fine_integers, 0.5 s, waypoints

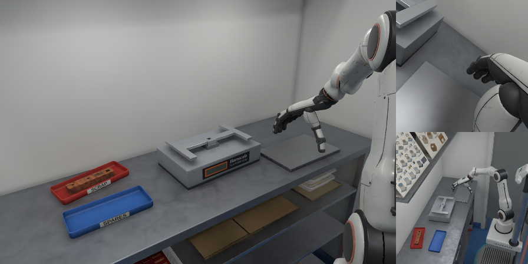R 586 -296 53, -1 3 -100, 99 13 0, 136, tips 21 -35 163, 30 168 164, 6 169 165, -18 169 160, -40 165 132. Base. Camera -151 450 531, 83 -38 -40, -43 -90 -3
58606,-29649,5325,-20588,-23405,-309,13630,2100,-3493,16334,3009,16794,16436,602,16851,16457,-1793,16897,15993,-4021,16522,13212,0,0,0

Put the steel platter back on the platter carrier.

58545,-29631,3444,-20625,-23428,-275,13630,2147,-3611,16313,3007,16764,16358,599,16848,16464,-1797,16894,15999,-4022,16521,13216,0,-11,-6
